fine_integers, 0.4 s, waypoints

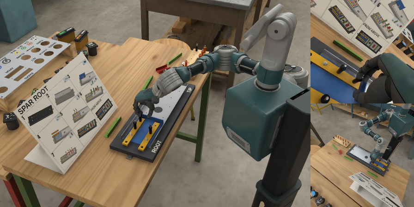R 443 208 81, 1 2 -100, 86 51 2, 23, tips 15 27 125, 24 65 125, 6 65 125, -10 41 66, -21 39 60. Base. Camera -437 768 1013, 63 -44 -64, -58 -82 0
44288,20792,8071,-15455,-27300,-338,2264,1504,2719,12463,2354,6456,12521,590,6509,12494,-987,4055,6555,-2120,3869,5998,0,0,0

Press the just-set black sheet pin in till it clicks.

44323,20787,9374,-15456,-27225,55,2702,1506,2685,12421,2363,6927,12622,695,6979,12605,-991,4065,6539,-2092,3861,5992,-3,3,-4
